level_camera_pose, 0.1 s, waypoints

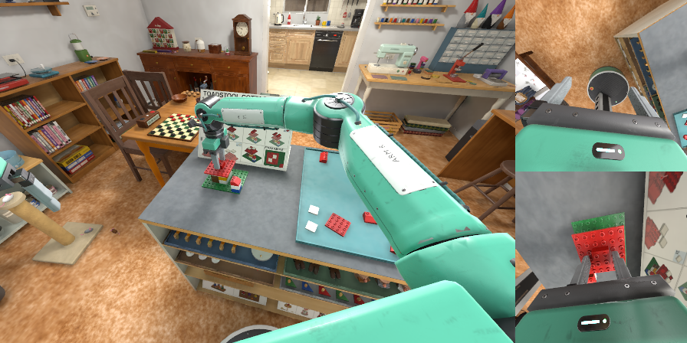R -145 465 551, 1 100 -1, 24 1 97, 43. L -447 297 186, 0 100 -1, 81 0 58, 110. Base. Camera 561, 0 68 73, 100 0 0
R464616388501600499524501597043 L388574297500600499581500558110 B500500500

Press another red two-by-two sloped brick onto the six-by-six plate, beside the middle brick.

R464611388500600500525500597043
